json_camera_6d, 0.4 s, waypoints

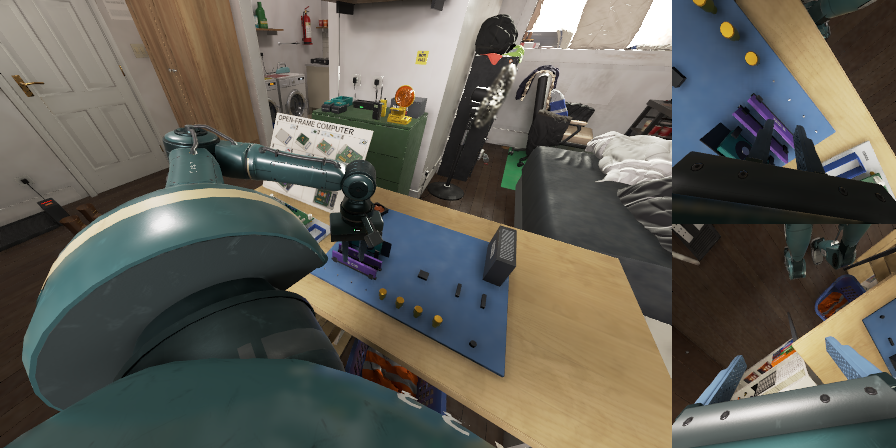R 397 251 17, 0 76 65, -54 -55 64, 110. L 43 78 553, 0 77 64, -100 5 -6, 28. Base. Head 57 40. Camera 498, 0 -77 -64
{"right": {"position": [0.397, 0.251, 0.017], "rotation": [-0.841, 0.355, -0.409, -0.542, -0.545, 0.640], "gripper": 0.110}, "left": {"position": [0.043, 0.078, 0.553], "rotation": [0.080, 0.642, -0.763, -0.997, 0.049, -0.064], "gripper": 0.028}, "base": [0.000, 0.000, 0.000], "head": [0.997, 0.698]}

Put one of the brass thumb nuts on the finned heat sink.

{"right": {"position": [0.397, 0.251, 0.017], "rotation": [-0.841, 0.355, -0.409, -0.542, -0.546, 0.639], "gripper": 0.110}, "left": {"position": [0.110, 0.127, 0.511], "rotation": [0.278, 0.623, -0.731, -0.960, 0.179, -0.214], "gripper": 0.028}, "base": [0.000, 0.000, 0.000], "head": [0.996, 0.697]}
